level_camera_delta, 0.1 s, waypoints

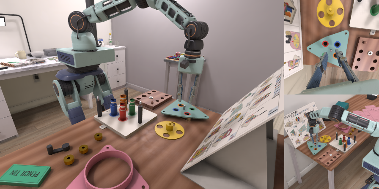R 202 292 637, -1 100 1, -94 -1 33, 32. Base. Camera 1153, 1 40 91, 100 -2 0

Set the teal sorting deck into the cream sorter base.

R500506498500500498500 B500500500
